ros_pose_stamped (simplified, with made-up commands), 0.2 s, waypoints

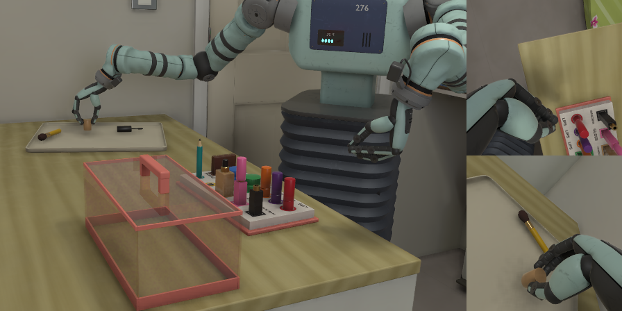R 231 -692 845, 0 0 -100, 38 -92 0, 16, tips 13 24 104, 20 53 105, 5 53 105. L 621 115 957, -10 -88 -47, -4 -47 88, 0, tips 10 -34 103, 18 -38 104, 3 -42 105. Base. Camera 1553 234 1195, -91 -33 -27, -35 94 4
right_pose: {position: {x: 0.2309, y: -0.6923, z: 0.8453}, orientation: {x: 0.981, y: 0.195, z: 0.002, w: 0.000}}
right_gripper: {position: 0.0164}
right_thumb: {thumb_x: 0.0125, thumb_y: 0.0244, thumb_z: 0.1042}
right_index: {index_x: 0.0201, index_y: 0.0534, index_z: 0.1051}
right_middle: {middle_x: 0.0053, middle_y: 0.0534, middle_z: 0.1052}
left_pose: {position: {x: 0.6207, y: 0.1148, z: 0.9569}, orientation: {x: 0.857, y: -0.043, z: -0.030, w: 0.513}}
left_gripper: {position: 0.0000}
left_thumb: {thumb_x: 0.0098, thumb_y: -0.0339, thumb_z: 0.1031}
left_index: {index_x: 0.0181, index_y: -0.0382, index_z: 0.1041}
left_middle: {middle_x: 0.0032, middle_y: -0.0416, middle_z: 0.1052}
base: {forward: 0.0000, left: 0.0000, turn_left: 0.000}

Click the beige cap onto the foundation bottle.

right_pose: {position: {x: 0.2960, y: -0.5897, z: 0.8893}, orientation: {x: 0.954, y: 0.299, z: 0.001, w: -0.001}}
right_gripper: {position: 0.0022}
right_thumb: {thumb_x: 0.0129, thumb_y: 0.0299, thumb_z: 0.1031}
right_index: {index_x: 0.0197, index_y: 0.0507, index_z: 0.1047}
right_middle: {middle_x: 0.0052, middle_y: 0.0510, middle_z: 0.1045}
left_pose: {position: {x: 0.6210, y: 0.1156, z: 0.9568}, orientation: {x: 0.857, y: -0.042, z: -0.031, w: 0.513}}
left_thumb: {thumb_x: 0.0109, thumb_y: -0.0359, thumb_z: 0.1025}
left_index: {index_x: 0.0189, index_y: -0.0405, index_z: 0.1042}
left_middle: {middle_x: 0.0034, middle_y: -0.0408, middle_z: 0.1044}
base: {forward: -0.0003, left: 0.0001, turn_left: 0.000}
